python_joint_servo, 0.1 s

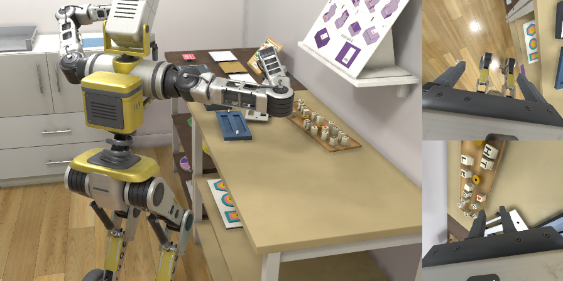R joints 131 95 -120 121 -108 82 -48, 403 -444 117, 44 -17 -88, -86 22 -47, 30. L joints 119 38 -88 118 119 -97 82, 323 110 210, 0 0 -100, 0 -100 0, 110. Torso joints 303. Base. Camera -1329 -827 792, 84 32 -44, 36 -93 1
right.servo_j([2.293, 1.654, -2.094, 2.107, -1.878, 1.435, -0.846])
right.gripper.move(0.030)
left.servo_j([2.069, 0.666, -1.528, 2.058, 2.084, -1.688, 1.433])
left.gripper.move(0.110)
torso.move(0.303)
base.move(0.000, 0.000, 0.000)

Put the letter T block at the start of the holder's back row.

right.servo_j([2.261, 1.687, -2.103, 2.043, -1.900, 1.379, -0.760])
